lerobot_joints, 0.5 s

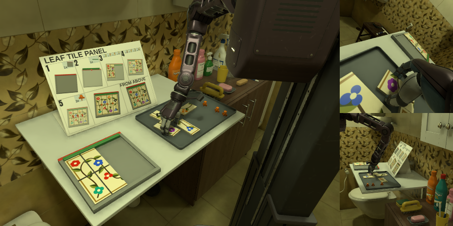R joints 46 67 -123 105 113 13 -67, 243 -233 16, 0 0 -100, 56 83 0, 45, tips 12 11 104, 19 69 105, 6 69 105, -8 34 49, -18 34 44. Torso joints 927. Base. Camera 229 502 577, 3 -83 -55, -100 -7 5
{"j1.pos": 46.5, "j2.pos": 67.4, "j3.pos": -122.7, "j4.pos": 104.5, "j5.pos": 113.5, "j6.pos": 12.9, "j7.pos": -66.9, "grip.pos": 56, "thumb_x.pos": 12.4, "thumb_y.pos": 11.3, "thumb_z.pos": 104.4, "index_x.pos": 19.4, "index_y.pos": 69.1, "index_z.pos": 105.4, "middle_x.pos": 5.5, "middle_y.pos": 69.3, "middle_z.pos": 105.0, "ring_x.pos": -8.2, "ring_y.pos": 34.1, "ring_z.pos": 49.3, "little_x.pos": -18.0, "little_y.pos": 34.0, "little_z.pos": 44.1, "t1.pos": 927.4, "forward.pos": 0.0, "left.pos": 0.0, "turn_left.pos": 0.0}

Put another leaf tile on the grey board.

{"j1.pos": 50.5, "j2.pos": 68.9, "j3.pos": -126.0, "j4.pos": 107.8, "j5.pos": 118.7, "j6.pos": 13.2, "j7.pos": -71.8, "grip.pos": 38, "thumb_x.pos": 13.2, "thumb_y.pos": 27.5, "thumb_z.pos": 102.2, "index_x.pos": 18.8, "index_y.pos": 63.0, "index_z.pos": 105.1, "middle_x.pos": 5.3, "middle_y.pos": 61.2, "middle_z.pos": 103.7, "ring_x.pos": -8.2, "ring_y.pos": 35.1, "ring_z.pos": 47.9, "little_x.pos": -18.0, "little_y.pos": 35.2, "little_z.pos": 42.8, "t1.pos": 927.4, "forward.pos": 0.0, "left.pos": 0.0, "turn_left.pos": 0.0}
